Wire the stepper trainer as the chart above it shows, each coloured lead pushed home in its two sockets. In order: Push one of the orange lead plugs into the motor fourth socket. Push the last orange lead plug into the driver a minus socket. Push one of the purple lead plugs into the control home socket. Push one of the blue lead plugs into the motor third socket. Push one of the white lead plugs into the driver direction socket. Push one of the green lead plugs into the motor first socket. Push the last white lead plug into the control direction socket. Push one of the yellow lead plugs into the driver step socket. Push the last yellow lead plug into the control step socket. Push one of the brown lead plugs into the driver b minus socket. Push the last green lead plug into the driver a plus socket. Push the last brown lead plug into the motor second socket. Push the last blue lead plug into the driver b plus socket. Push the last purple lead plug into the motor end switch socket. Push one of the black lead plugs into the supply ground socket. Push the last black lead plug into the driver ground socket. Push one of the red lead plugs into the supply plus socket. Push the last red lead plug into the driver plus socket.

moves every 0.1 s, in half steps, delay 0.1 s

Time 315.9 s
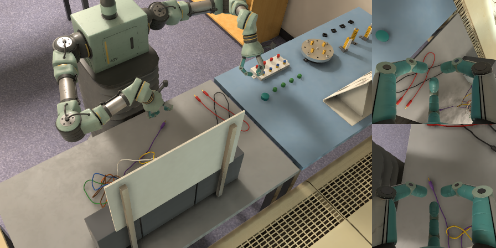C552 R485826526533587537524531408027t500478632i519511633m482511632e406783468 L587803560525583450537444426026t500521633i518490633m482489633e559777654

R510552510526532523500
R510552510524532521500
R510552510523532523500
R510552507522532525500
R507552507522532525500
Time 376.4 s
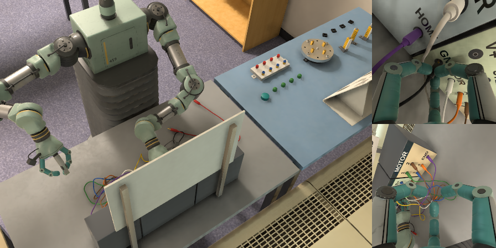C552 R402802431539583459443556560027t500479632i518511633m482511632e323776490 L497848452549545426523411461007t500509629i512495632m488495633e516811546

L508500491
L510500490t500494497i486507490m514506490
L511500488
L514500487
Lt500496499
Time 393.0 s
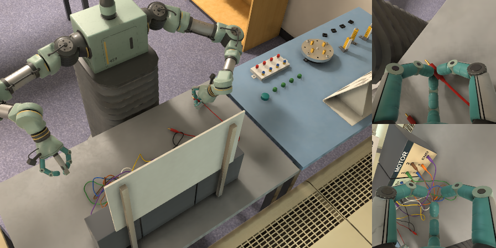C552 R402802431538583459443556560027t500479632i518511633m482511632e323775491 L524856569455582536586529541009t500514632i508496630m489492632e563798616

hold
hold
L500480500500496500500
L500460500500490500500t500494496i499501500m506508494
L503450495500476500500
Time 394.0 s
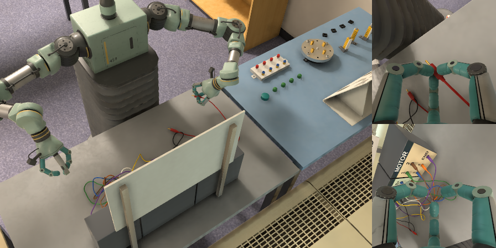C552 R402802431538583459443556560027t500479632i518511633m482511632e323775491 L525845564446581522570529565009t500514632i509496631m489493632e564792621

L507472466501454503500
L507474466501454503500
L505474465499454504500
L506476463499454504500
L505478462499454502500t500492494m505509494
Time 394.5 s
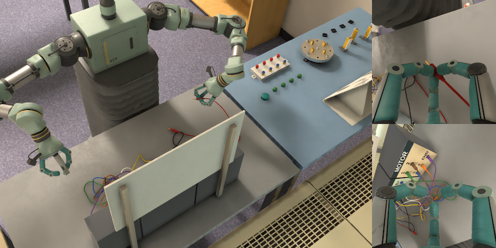C552 R403802431538583459443556560027t500479632i518511633m482511632e323775491 L526839554439579499539530587008t500514632i509496631m489493631e565789625

L503478461499454502500
L503480461499454502500i500500501
L503482461498454503500
L501484460498454503500
L500484458498454503500
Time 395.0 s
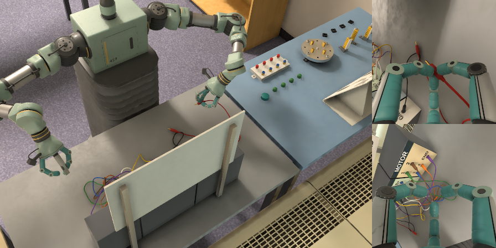C552 R403802431538583459443556560027t500479632i518511633m482511632e323775491 L527836545442579480509531595008t500514632i509496631m489493632e565788627

L500486458499454502500
L500488458499454502500
L500488458498454503500
L498488457498454503500
L498488457496454502500
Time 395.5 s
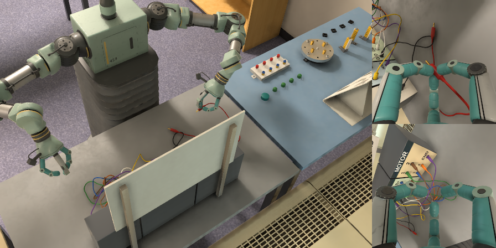C552 R403802431538583459443556560027t500479632i518511633m482511632e323775491 L528833534451577460474531591009t500514632i509496632m489493632e565788628

L498488457497454501500
L498490457497454501500
L498490457497454501500
L496490456496454502500
L496488456496454502500
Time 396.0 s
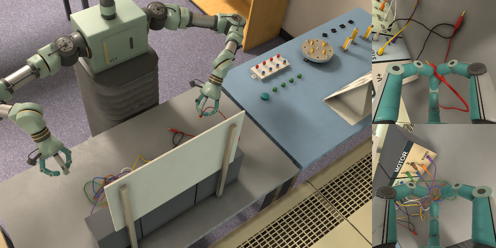C552 R403802431538583459443556560027t500479632i518511633m482511632e323775491 L528831524468576444444532576009t500514632i509496632m489493632e565788625

L498488457496454502500
L498488457497454501500
L499490456497454501500
L497490454497452501500
L497490454497452501500
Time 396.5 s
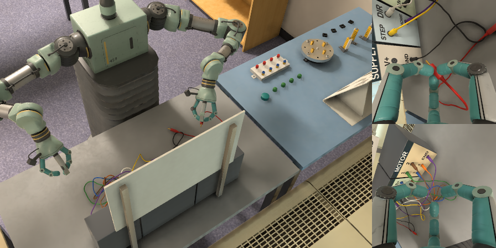C552 R402802431538583459443556560027t500479632i518511633m482511632e323775491 L528829513489575434421533551009t500514632i509496632m488493632e565789616

L499490456497452501500
L502492455497454501500
L503494456497454501500
L505496455497454501500
L506498456497454498500
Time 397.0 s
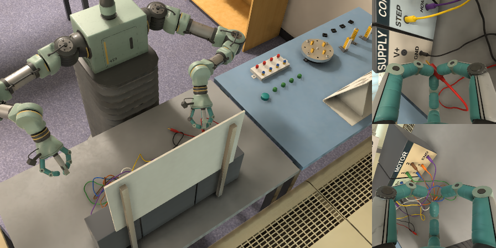C552 R402802431538583459443556560027t500479632i518511633m482511632e323775491 L529828501515573434407533516009t500514632i509496632m488493632e562792597

L511502456497452498500
L517504458497454498500
L523508460498456499500
L526510459498462499500
L527508460498476499500
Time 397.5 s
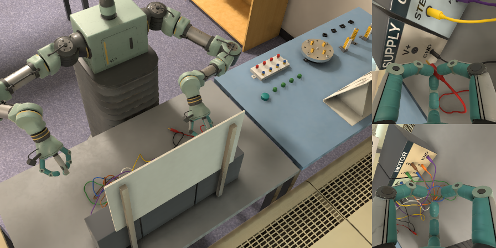C552 R402803431538583459443556560027t500479632i518511633m482511632e323775491 L533830492536572441407535486009t500514632i509496632m488493632e557793583

L528504463498488499500
L519500476
hold
hold
L501498503
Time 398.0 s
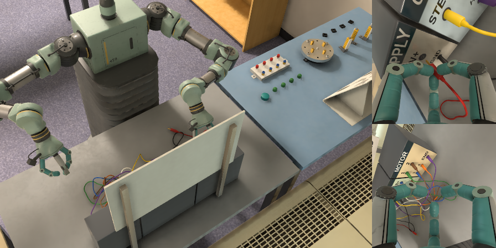C552 R402802431538583459443556560027t500479632i518511633m482511632e323775491 L538831486541572443409535479009t500514632i509496632m488493632e554794577

hold
L501498503
L503496499
L505494496
L505494493
L505496493
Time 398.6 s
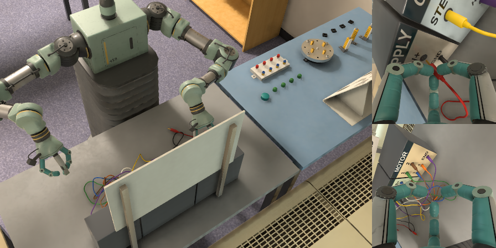C552 R402802431538583459443556560027t500479632i518511633m482511632e323775491 L538831485541572443409535479009t500514632i509496632m488493632e553794576

L505498496
L505498496
L505498496498500499500
L504496498497502498500
L503496499
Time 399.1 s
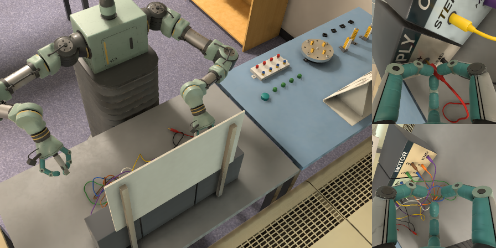C552 R402802431538583459443556560027t500479632i518511633m482511632e323775491 L539831483541571443409535479009t500514632i509496632m488493632e553794576

hold
Lt500494496i496502496m507506495
L501498503t500496497i498501497m506505496
Li500499499m505506496
Li500499500
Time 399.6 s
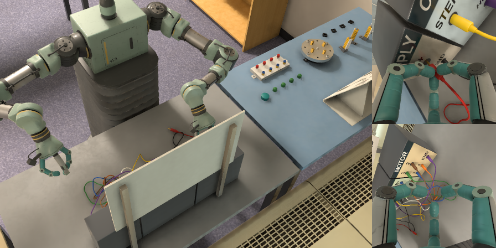C552 R402802431538583459443556560027t500479632i518511633m482511632e323775491 L539831483541571442409536479008t500514632i507496629m487493632e553794576

Lm506505496
hold
L501496506
hold
hold
hold
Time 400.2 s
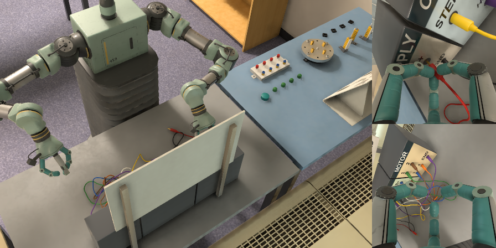C552 R402802431538583459443556560027t500479632i518511633m482511632e323775491 L540831483541571442409536479008t500514632i507496630m488492632e553794577

L502496501497502498500t500495497i499501499m506506495
L503498499492502494500t500494496i498502498m507507494
L504498498484502489500e496532509
L504498498477502484500e493552517
L505496496473502483500e488566521
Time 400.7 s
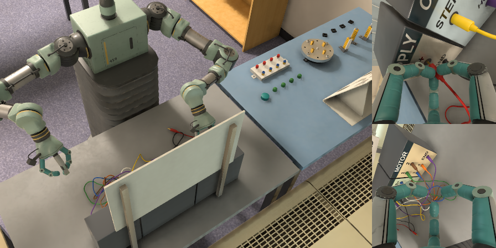C552 R402802431538583459443556560027t500479632i518511633m482511632e323775491 L540830482542567439410538479007t500514632i505497628m488492632e553796578

L506496495471500482500i501499501e484570520
L508496496475500483500i499500500e483562517
L506496495479500485500m508508494e484548513
L507496493t500493495i497502498m509509493e487532505
L508496491t500491494m510510491e488522499
